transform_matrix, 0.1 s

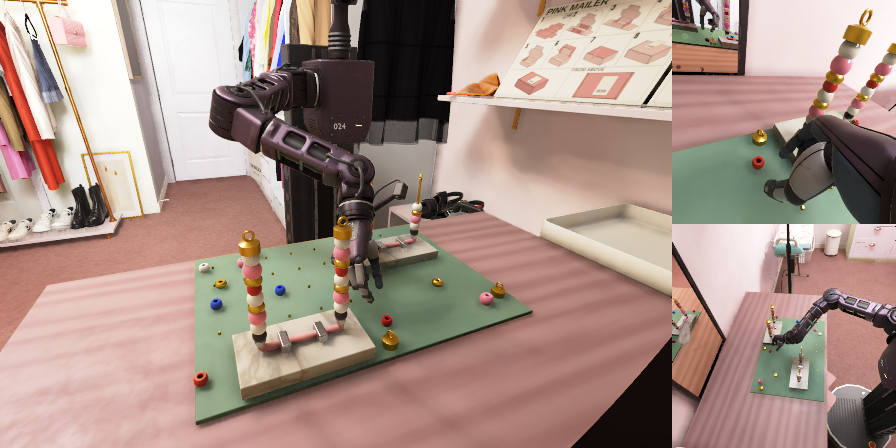R 618 -194 56, 33 26 -91, 62 -79 0, 17, tips 12 18 105, 13 60 105, 5 36 62, -8 33 56, -18 33 50. Base. Camera 993 -434 370, -83 38 -41, 41 91 1
matrix: 0.717 0.615 0.328 0.618 0.557 -0.788 0.261 -0.194 0.419 -0.004 -0.908 0.056; gripper: 0.017; thumb: 0.012 0.018 0.105; index: 0.013 0.060 0.105; middle: 0.005 0.036 0.062; ring: -0.008 0.033 0.056; little: -0.018 0.033 0.050
base: 0.000 0.000 0.000

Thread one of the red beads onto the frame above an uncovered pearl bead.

matrix: 0.744 0.571 0.346 0.631 0.521 -0.821 0.235 -0.196 0.419 0.005 -0.908 0.051; index: 0.013 0.061 0.105
